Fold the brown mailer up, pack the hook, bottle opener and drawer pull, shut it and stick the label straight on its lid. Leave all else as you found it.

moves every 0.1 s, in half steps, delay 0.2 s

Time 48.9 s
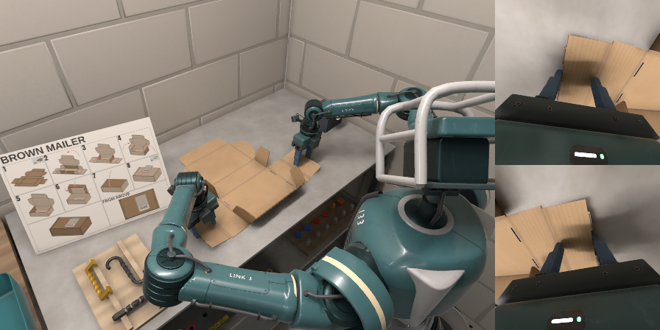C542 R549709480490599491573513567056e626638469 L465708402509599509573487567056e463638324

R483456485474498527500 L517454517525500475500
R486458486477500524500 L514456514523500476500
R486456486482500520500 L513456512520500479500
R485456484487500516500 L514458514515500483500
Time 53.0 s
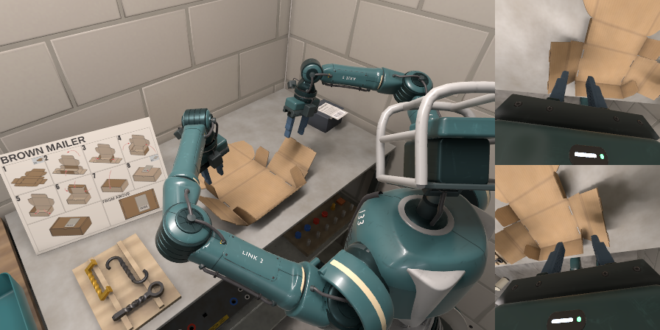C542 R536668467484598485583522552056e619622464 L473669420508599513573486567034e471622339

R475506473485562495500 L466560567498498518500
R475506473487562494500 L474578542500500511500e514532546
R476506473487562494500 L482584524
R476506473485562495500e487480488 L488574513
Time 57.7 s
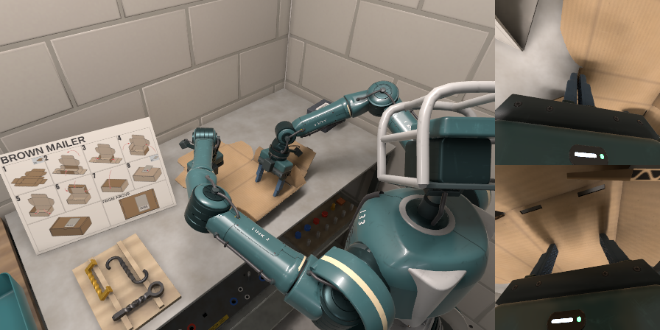C542 R514709445475595482567503426079e597629461 L463701443492599512573498568003e477637362

L503488490504500509497
L514478486508498514500
L523472482510500513500
L529474480509502512500
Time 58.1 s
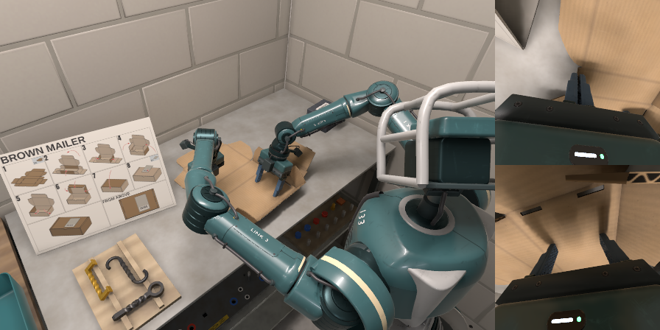C542 R514709445476595481567502426080e597629461 L464700442490598514573498568003e476635360

L534478476509504507500
L537484473508504505500
L540492471508504503500
L541500473505502502500e498476473
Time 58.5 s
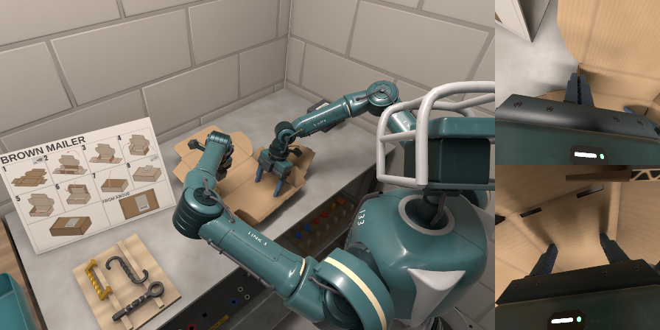C542 R514709445476595481567503426080e597629461 L467696437478595522572501569003e473628352

L541508473502500499500
L542516475499494498500
L543528477499488496500
L540540482498484494500
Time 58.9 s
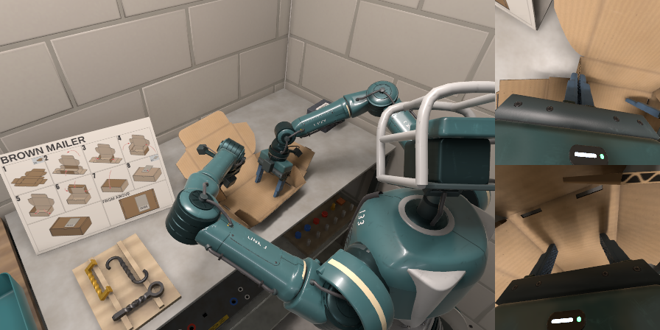C542 R514709445476595481567502426080e597629461 L473694432472592527570501571003e473624346

L535550486500482494500
L527560492499486492500
L516566498499492492500
L506566504499496492500
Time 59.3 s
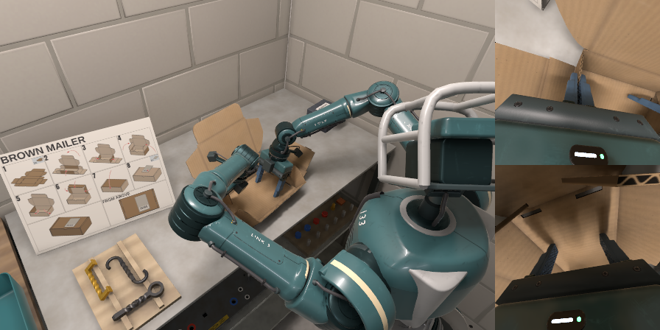C542 R515709445476595481567503426080e597629461 L479697428466591524561502579004e474622348

L501568508
L500570511498502490500
L497568508498502488500
L496562506
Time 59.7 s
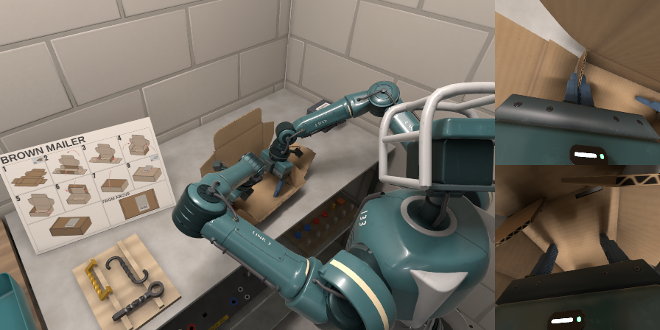C542 R515709445475595482567503425079e597629461 L482704426465591522556502583003e474625351

L496554506495504493500
hold
L496546506
hold
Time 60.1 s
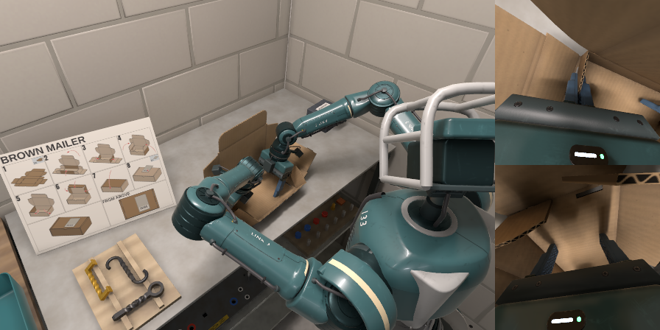C542 R515709445475595482566504425079e597629461 L482708426468592522556500583003e474627352

R500516506e499490496 L498546505494502490500
R500488506e506476493 L497546503490502485500
R506454504507500502531e518460491 L499548503488502481500
R515420501510500503500e534440487 L500548500488504479500
R527404498513500499500 L503548501491504482500
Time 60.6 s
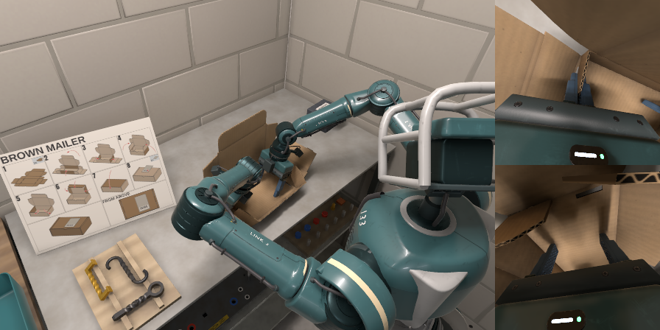C542 R515709445476595483567504426080e597627460 L482709426470593520556501583003e473628352

R536400499514502499500 L503548501493504488500
R550410508516504498500
R570430526518504495500
R585454546519502495500e585460486
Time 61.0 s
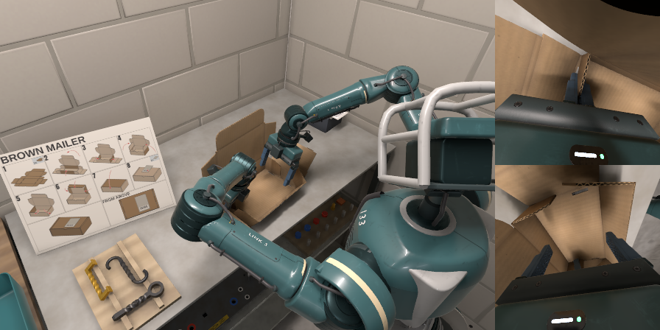C542 R521689444474596492566511426106e606614457 L482709426477596515556501583003e473629352

R593476558519502495500e592486499
R597496563519502493500e595516512
R601514561515500490500e597544522
R600524558512500491500e595558523
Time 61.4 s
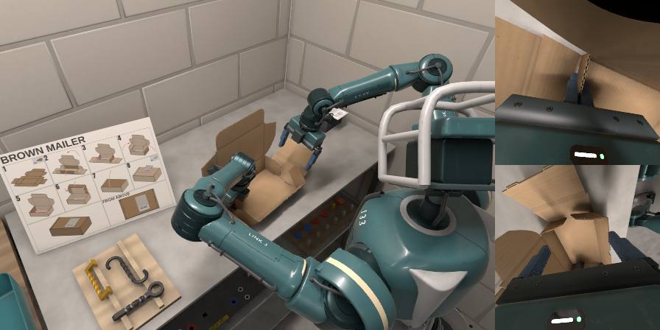C542 R538677452476597506565521427110e624606455 L482709426477596515557501582003e473629352

R601530555509500490500e595566519
R578528545507500491500e571554511
R537518524e536532505
R506508510
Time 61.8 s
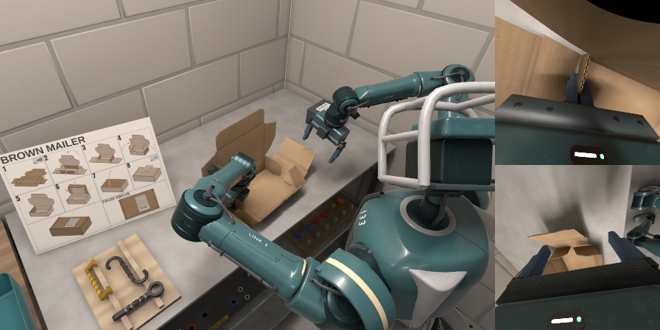C542 R560680463481597516566525429110e645617459 L482709426477596515557501582003e473629352

hold
hold
hold
hold
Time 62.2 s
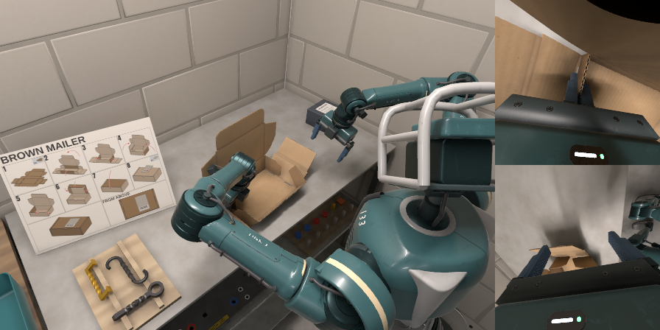C542 R565682466483597518566525429110e649621460 L482709426477596515557501582003e473629352

R494506507
R493508509
R493508509
hold
hold
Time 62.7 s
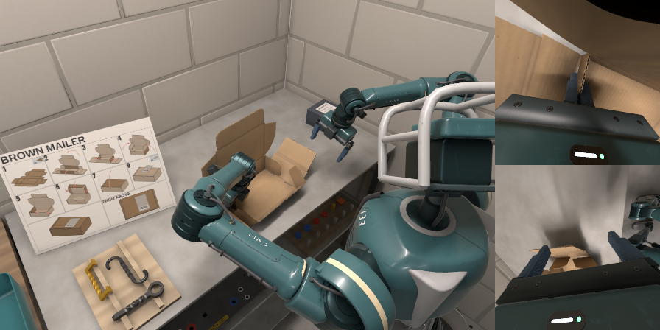C542 R565682466483597518566524429110e649621460 L482709426477596515557501582003e473629352

hold
R501540504
R503574501500502500500e502538516
R487572490506510504500e486532518
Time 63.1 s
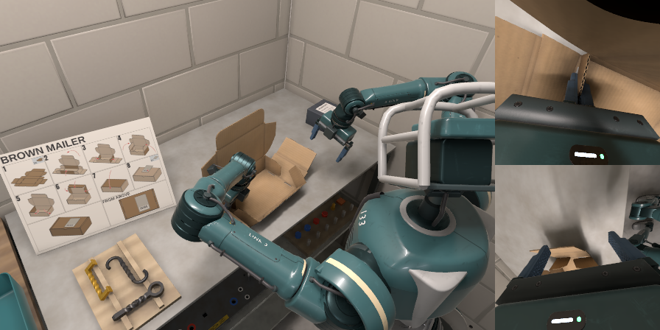C542 R565683467483597518566525429110e648621460 L482709426477596515557501582003e473629352

R462544474512518508500e460502513
R444514460515524511500e434474506
R434498453516528513500e412462500
R427494451515530511500e393458495
